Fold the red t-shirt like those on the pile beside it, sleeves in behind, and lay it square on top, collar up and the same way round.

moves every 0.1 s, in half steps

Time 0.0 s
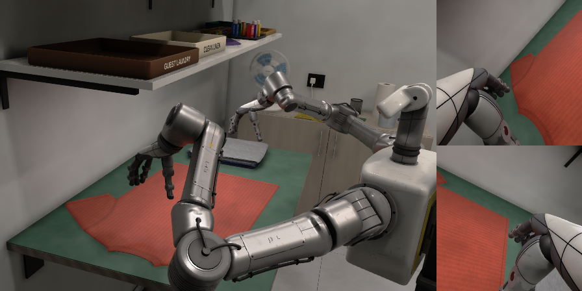C519 R530624627500600500421500561104t509490633i525612635m507613635r489613631e625608648 L465625504500600500579500439104t509510633i525388635m506387635r489387631e499620413

R503498500 L503498500
R506500505500504500500
R511502516502510501500
R516502525502516501500
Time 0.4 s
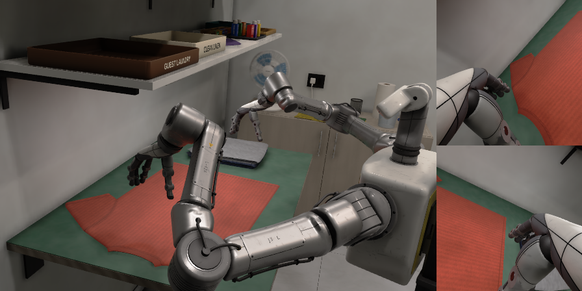C519 R531624630500600501424499565104t509490633i525612635m507613635r489613631e626608648 L464625504500600500579500439104t509510633i525388635m506387635r489387631e499620413

R518504529502518501500
R519504532503520502500
R522506534504524501500
R522504537504526501500
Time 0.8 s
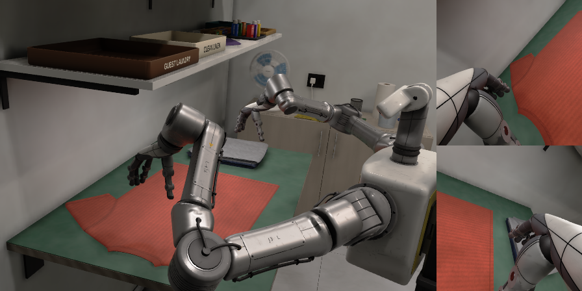C519 R535626637499600503436497577104t509490633i525612635m507613635r489613631e629608649 L465625504500600500579500439104t509510633i525388635m506387635r489387631e499620413

R524504538504526501500e513492502
R526506542504528501500e522480504
R526506542503528502500e523472503
R526506542503528502500e522470501
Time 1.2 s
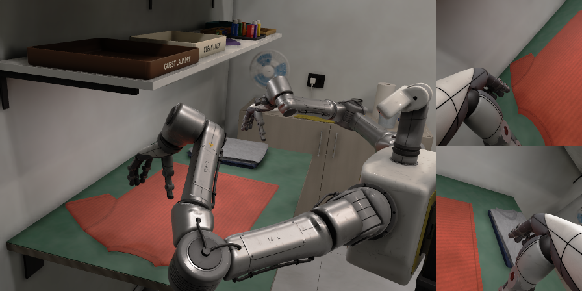C519 R540627646499600505454495588104t509490633i525612635m507613635r489613631e633604650 L465625504500600500579500439104t509510633i525388635m506387635r489387631e499620413

R525506544504530501500e514478501
R525506544504530501500e510484500
R525506544506530502500e508482499
R526506542506528502500e510488500
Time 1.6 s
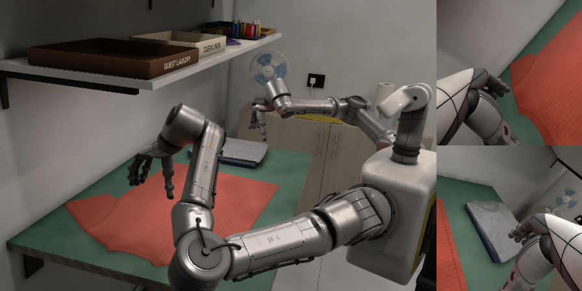C519 R545629656499600509475491596104t509490633i525612635m507613635r489613631e637599650 L464625504500600500579500439104t509510633i525388635m506387635r489387631e499620413

R524506541504528501500e506488499
R523504540504526501500e504482498
R522504537504524501500e502478497
R522504534503524502500e501476496
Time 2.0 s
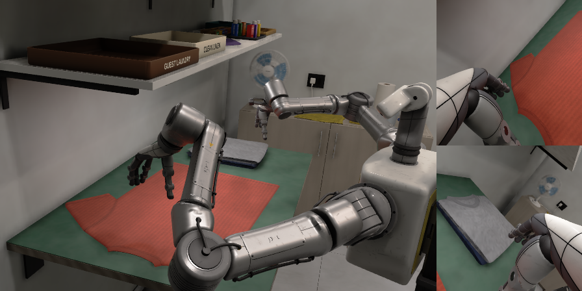C519 R549631665500599512495488599104t509490633i525612635m507613635r489613631e639595649 L465625504500600500579500439104t509510633i525388635m506387635r489387631e499620413

R520504530503522502500e498482496
R517502528502518501500e497492498
R515502524503516500500e494496498
R512502517503512500500e494494498
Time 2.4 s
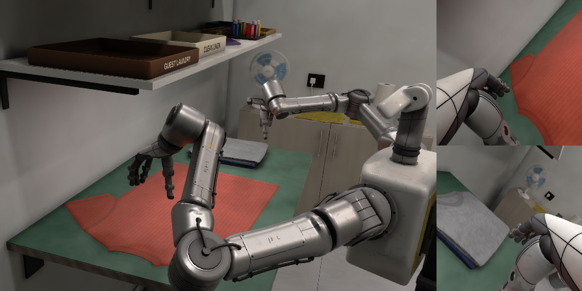C519 R552632671501599514508486599104t509490633i525612635m507613635r489613631e639592649 L465625504500600500579500439104t509510633i525388635m506387635r489387631e499620413

hold
hold
hold
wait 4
B500499501
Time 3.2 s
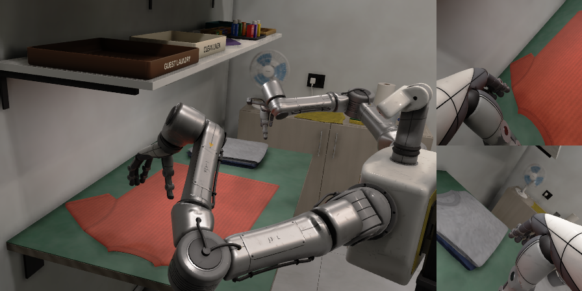C519 R553632672501599514509486599104t509490633i525612635m507613635r489613631e639592649 L465625504500600500579500439104t509510633i525388635m506387635r489387631e499620413

B498492506
R503498500 B496480514
B493468523
B491457530
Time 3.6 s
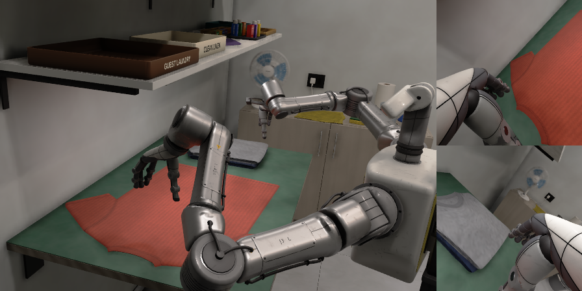C519 R551631673501599514505486599104t509490633i525612635m507613635r489613631e639592654 L470625502501600500582500443104t509510633i525388635m506387635r489387631e508620413

B489448536
B488442540
B488441542
B489442542
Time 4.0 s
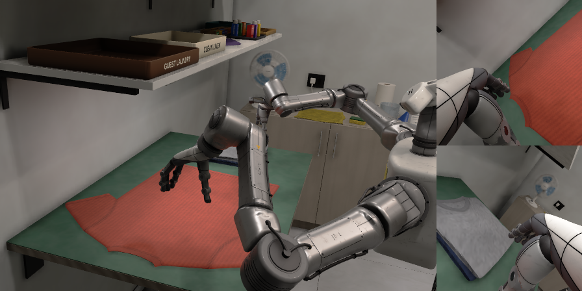C519 R550632679499599514495486599104t509490633i525612635m507613635r489613631e639592670 L487625500500600500587500451104t509510633i525388635m506387635r489387631e537620416

B490445539
B490451534
B492461528
R502496497 B494473520
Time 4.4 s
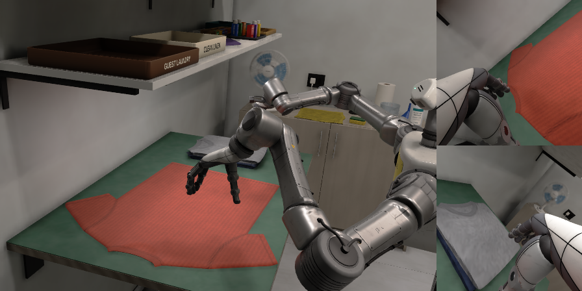C519 R547632685498599513483486598104t509490633i525612635m507613635r489613631e636592684 L506624500500600500593500462104t509510633i525388635m506387635r489387631e562620421

B497485511
hold
hold
hold
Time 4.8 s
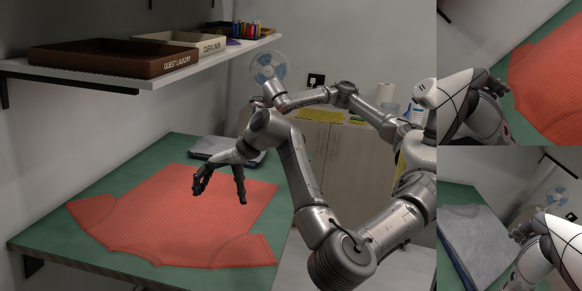C519 R546632685498599514481486597104t509490633i525612635m507613635r489613631e635592687 L508625499500600500593500464104t509510633i525388635m506387635r489387631e567620422

hold
hold
hold
hold
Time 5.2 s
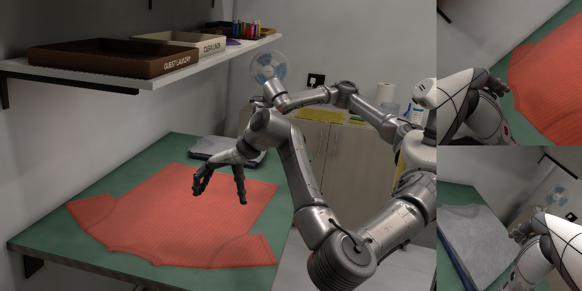C519 R546632685497599514481486597104t509490633i525612635m507613635r489613631e635591687 L509625499500600500593500464104t509510633i525388635m506387635r489387631e567620422

hold
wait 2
Re496498499 Le499498502
R503500500e497494500 L503500500e500496500
Re496492502 Le503494500
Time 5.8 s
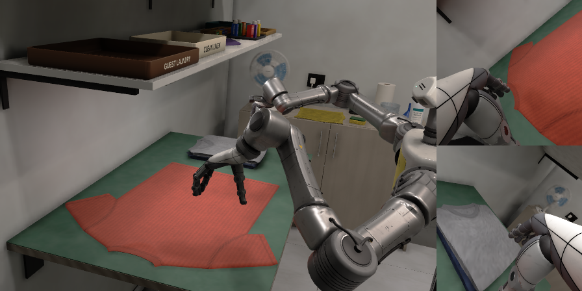C519 R546632685497599514481486597104t509490633i525612635m507613635r489613631e635591687 L509625499500600500593500464104t509510633i525388635m506387635r489387631e567619421

hold
Re494488501 Le503490500
Re496484502 Le504488498
Re496482502 Le505486496
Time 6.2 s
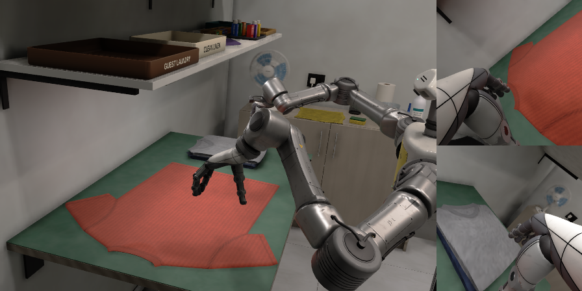C519 R546631685498599514481486597104t509490633i525612635m507613635r489613631e635587688 L508625499500600500593500464104t509510633i525388635m506387635r489387631e569617420

Re496484502 Le505488496
Re494482501 Le506486499
Re494482501 Le507484498
Re494482501 Le507484498
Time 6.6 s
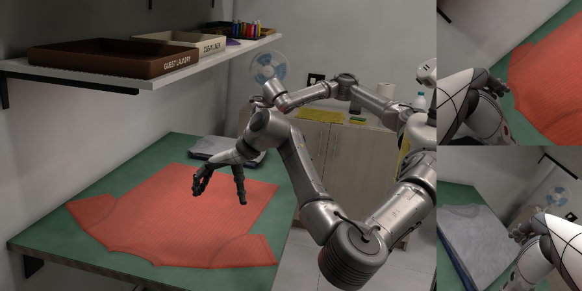C519 R546632685498599514481486597104t509490633i525612635m507613635r489613631e635583688 L509625499500600500593500464104t509510633i525388635m506387635r489387631e571613419

Re494482501 Le506486499
Re494482501 Le506486499
Re494484501 Le506486499
Re493484500 Le504488501
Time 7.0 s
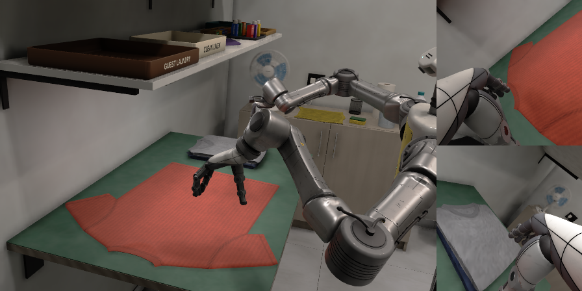C519 R546632685498599514481486597104t509490633i525612635m507613635r489613631e635579688 L509625499500600500593500464104t509510633i525388635m506387635r489387631e573609418

Re493484500 Le506488502
Re493482500 Le506486502
Re493482500 Le507484500
Re494484498 Le506486502
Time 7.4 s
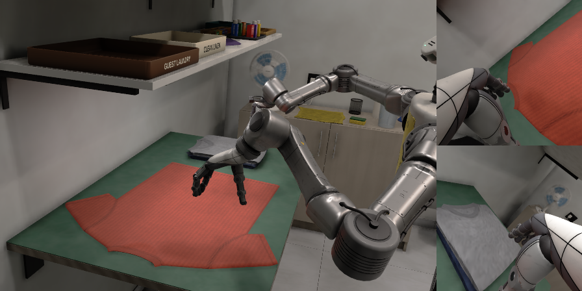C519 R546632685498599514481486597104t509490633i525612635m507613635r489613631e634575689 L509625499500600500593500464104t509510633i525388635m506387635r489387631e575606418

Re494484498 Le506486502
Re494484498 Le506486502
Re494484498 Le505486504
Re494484498 Le506488505
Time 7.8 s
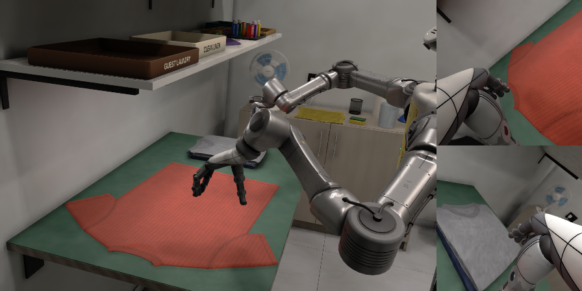C519 R546632685498599514481486597104t509490633i525612635m507613635r489613631e633571689 L509625499500600500593500464104t509510633i525388635m506387635r489387631e577602417

Re492482497 Le506486505
Re492482497 Le506486505
Re494488498 L503498500e504490505
R503498500e494494498 Le502494504
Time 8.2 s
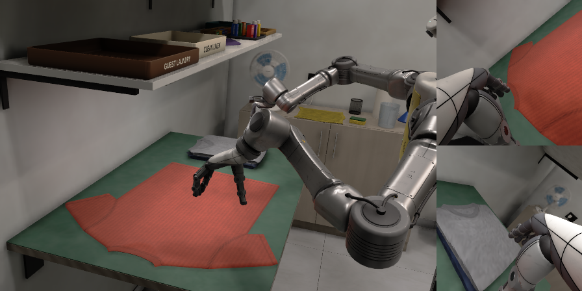C519 R546632685498599514481486597104t509490633i525612635m507613635r489613631e633567688 L509625499500600500593500464104t509510633i525388635m506387635r489387631e579599418

Re497496498
hold
R502496501 L503496500
hold
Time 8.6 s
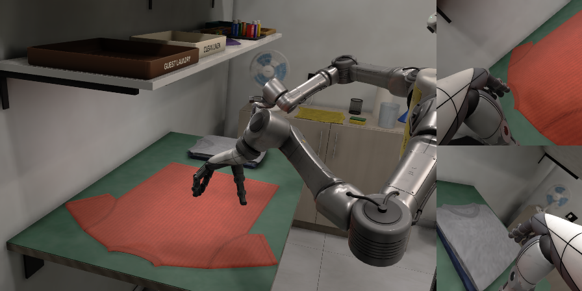C519 R546632685498599514481486597104t509490633i525612635m507613635r489613631e633566688 L509625499500600500593500464104t509510633i525388635m506387635r489387631e580598418

hold
R503496500
hold
hold
R505504494500492500500t500501500i500499500r500499500 L509504504t500499500i500501500r500501500
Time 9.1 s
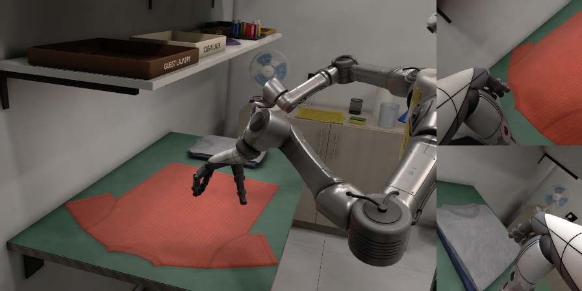C519 R546632685497599514481486597104t509490633i525612635m507613635r489613631e633566688 L509625499500600500593500464104t509510633i525388635m506387635r489387631e580598418

R508510486498484499500t500506502i500497501m500498500r500497500 L514512508t500494501i500503501m500502500r500503500
R512514481498480499500t500501500i500499500m500499500r500499500 L517518511t500499500i500501500m500501500r500501500
R511518478498478499500t500503500i500497500m500495500r500496500 L519520512t500497500i500504500m500505500r500504500
R511520476498474499500t500504501m500499500 L520522513t500496501i500503501m500501500
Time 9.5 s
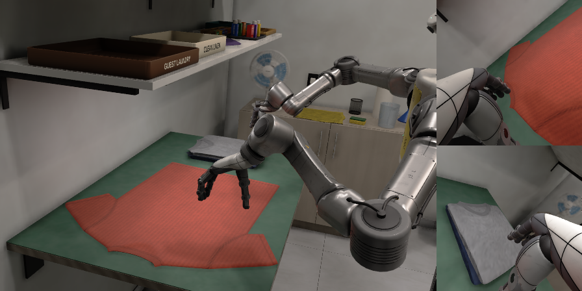C519 R548636680497599512465487593098t509494634i525606637m506610635r489610631e636567690 L512629502500600500593500464099t509506634i525392635m506390635r489390631e581601418

R511520476498472499500t500512503i500496501m500497501r500495500 L523524513t500487502i500506501m500503500r500506500
R514522475497470498500t500502500i500505498m500498500r500499500e515502507 L525526514t500498500i500502500m500502500r500502500
R513522472497468498500t500500499i500503498m500495500r500496500e520500507 L526528515t500499499i500502499m500505500r500504500
R515524471498468499500i500500498r500496500e518506506 L528530516t500502499i500501499m500505500r500504500
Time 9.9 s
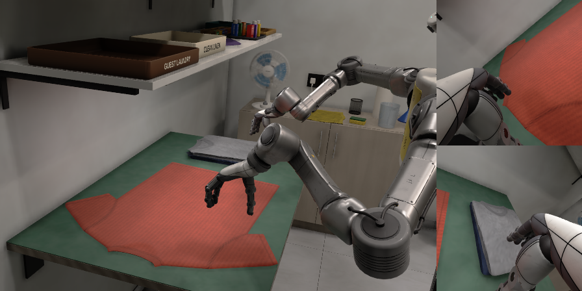C519 R550641674496599510444489582090t510498635i524603637m506606635r489606631e640567691 L517636505500600500593500464090t510501634i525395636m506394635r489395631e583606419

R514526468498466499500t500500499i501497498m500495500r500495500e518508506 L528532516t500498499i500503499m500505500r500505500
R514528468497464498500t500502500m500495500r500495500 L527532518t501496500i500504500m500505500r500505500
R514528468497464498500t501503500i500496499m500495500r500495500 L528532516i500505500m500505500r500505500
R515526467497464498500t501503500i500498500m500495500r500495500 L529532517t501496500i500506500m500505500r500504500
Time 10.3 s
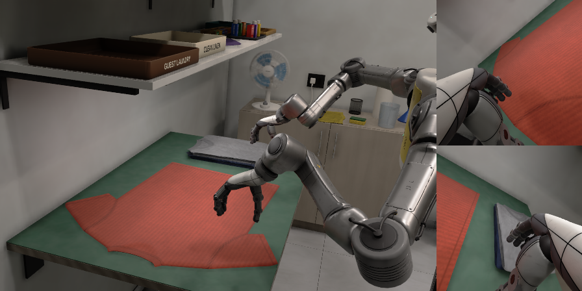C519 R553647667495600508424491564083t510500634i525599636m506600635r489599631e645569693 L523643509500600500593500464081t511497634i525400635m506400635r489401631e585612421

R515528467497464498500t501504500i500495500m500495500r500495500 L529534517t500496500i500502500m500501500r500504500
R514528468497462498500i500496500m500495500r500495500 L529534517t501485500i500507501m500504500r500504500
R515530467497462498500t501504500i500496500m500495500r500495500 L529534517t500499500i500503500m500503500
R515528467497464498500t501507500i500496500m500495500r500496500e510502503 L528534519t500498500i500504500m500505500r500505500
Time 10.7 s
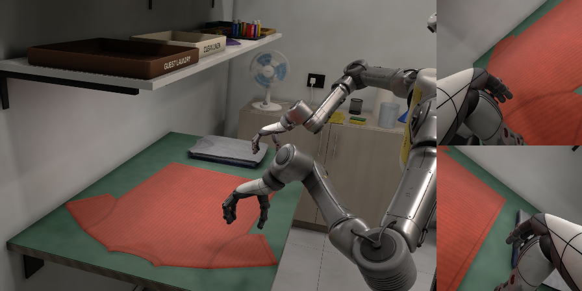C519 R556654659496600505408494540073t511505634i525594636m506594635r489593631e649571694 L529651513500600500593500464068t512489634i525407636m506404635r489406631e588619424

R515528467497464498500t501505500i500496500m500495500r500495500 L528534519t500499500i500503500m500505500r500505500
R513526467497464498500i500496500m500495500r500496500 L528532516i500504500m500505500r500505500
R513526470497466498500t501503500i500495500m500495500r500495500 L526532515i500504500m500505500r500505500
R513524470497468498500t501504500i500495500m500495500r500496500 L526530515t501496500i500504500m500505500r500504500
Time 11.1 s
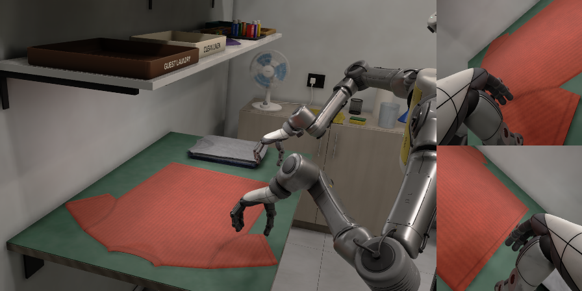C519 R558659653497600503401496517064t512509634i525589636m506589636r489588631e651572694 L534658516500600500593500464061t512487634i525410636m506410635r489411631e592625427

R512524471497468498500t501505500i500495500m500495500r500496500 L526528515i500505500m500505500r500505500
R511522473498470499500t501504500i500495500m500496500r500497500 L525528514t501496500m500505500r500504500
R511520473498472499500t501504500i500495500m500496500r500496500 L523528513t501496500i500505500m500505500r500504500
R511520476498474496500t501504500m500497500 L520524510t501496500i500505500m500505500r500503500
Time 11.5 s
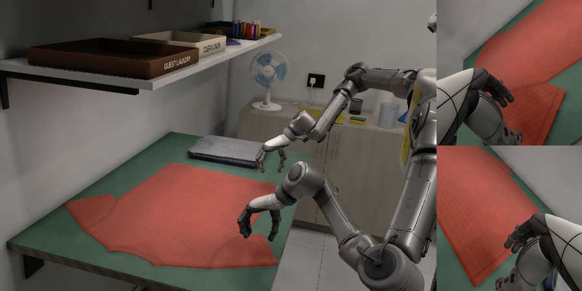C519 R561665646498600501400499491051t513515634i525582636m506582636r489583631e651574694 L539665520500600500593500464050t513482634i525416636m506417635r489417631e596631429

R510518477498476496500t501505500i500497500m500497500r500496500 L519520512t501496500i500505500m500504500r500503500
R507514480498478499500t501505500i500498500 L517518511t500499500i500502500m500501500
R508512483498482499500t501505500 L514516508t500492499i500505499m500503499
Rt500505499i500496499m500498499 L509508504t500499500i500501500m500501500
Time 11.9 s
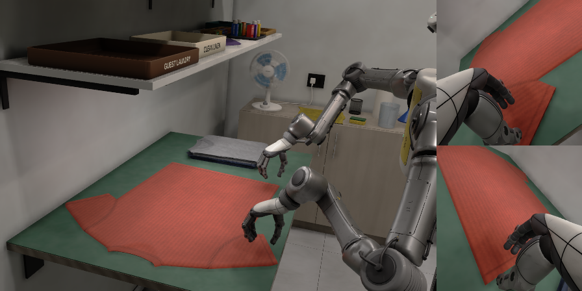C519 R562669642500600500403500476043t514521634i525580636m506580635r489580631e649574694 L542669522500600500593500464040t514477634i525421635m506420635r489419631e598634431

R502500497500498500500t500509499i500494499m500497499 Lt500498500i500502500
Rt500499500i500499500m500499500 Lt500502500i500498500
Rt500498501i500503501m500501501 Lt500501500
hold
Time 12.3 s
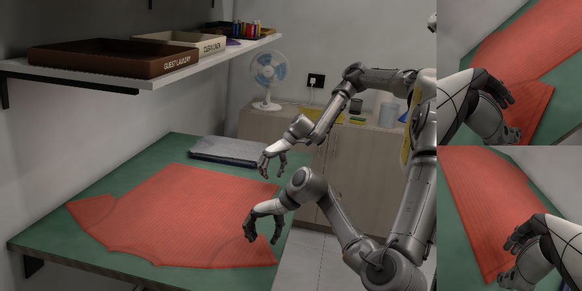C519 R562669642500600500403500476039t514523634i525578635m506579635r489580631e648574694 L543669522500600500593500464041t514478634i525421635m506420635r489419631e599634432

Ri500502500m500501500
L502498497
hold
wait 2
R501502498 L501502498
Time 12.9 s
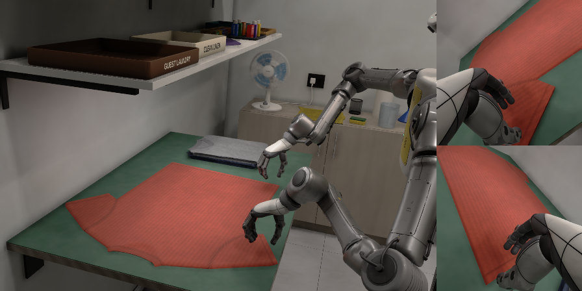C519 R562669642500600500403500476042t514522634i525580635m506580635r489580631e648574694 L543669522500600500593500464042t514478634i525420635m506420635r489419631e599634431

R500506497 L501506498
R498510496 L501510498
R498512496 L500512500
R500514497e492510497 L500514500
